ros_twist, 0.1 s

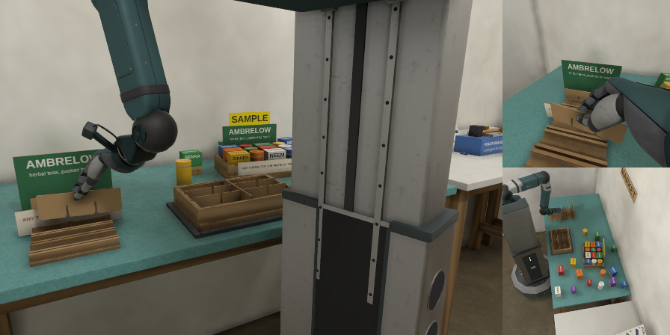R 208 -451 90, 55 -33 -77, -40 -91 11, 0, tips 16 42 123, 22 56 125, 4 55 124. Base. Camera 448 289 322, -68 -69 -25, -72 70 0

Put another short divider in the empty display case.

twist: {linear: {x: -0.254, y: 0.085, z: 0.074}, angular: {x: -0.03, y: -0.09, z: -0.52}}
gripper: {position: 0.000}
thumb: {thumb_x: 0.000, thumb_y: 0.000, thumb_z: 0.000}
index: {index_x: 0.000, index_y: 0.000, index_z: 0.000}
middle: {middle_x: 0.000, middle_y: 0.000, middle_z: 0.000}
cmd_vel: {linear: {x: 0.000, y: 0.000}, angular: {z: 0.00}}
